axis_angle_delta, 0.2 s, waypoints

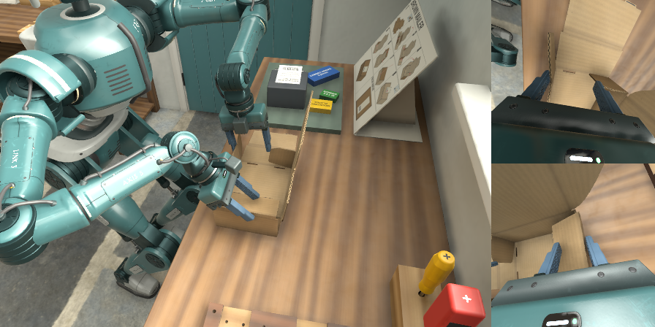R 506 -198 826, 61 15 -77, 12 -99 -11, 47. L 438 3 812, 17 3 -98, 98 14 18, 81. Base. Camera 688 -669 1430, -27 67 -69, 94 34 -4

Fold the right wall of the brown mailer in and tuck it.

right position: 0.1 0.4 -0.5; rotation: -0.44 0.72 -0.53 1.9
left position: 0.0 0.0 -0.1; rotation: -0.14 0.99 -0.08 0.4; gripper: 8.1
base: 0.0 0.0 0.0
